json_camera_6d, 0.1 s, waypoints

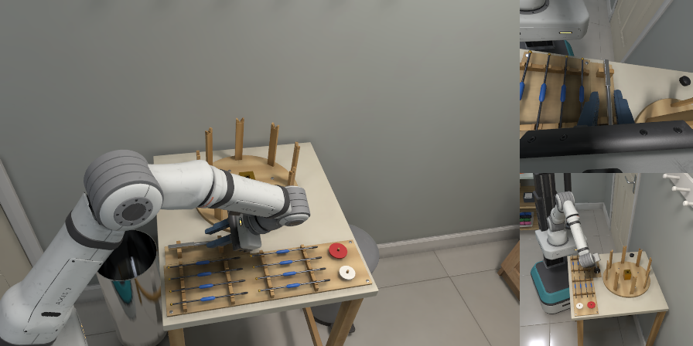R -111 151 1013, -79 37 49, -17 -90 40, 22. Camera 880, 6 -72 -69
{"arm": {"position": [-0.111, 0.151, 1.013], "rotation": [-0.591, -0.236, -0.772, -0.168, -0.900, 0.403], "gripper": 0.022}}

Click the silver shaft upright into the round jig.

{"arm": {"position": [-0.113, 0.155, 1.020], "rotation": [-0.593, -0.235, -0.770, -0.168, -0.900, 0.403], "gripper": 0.022}}
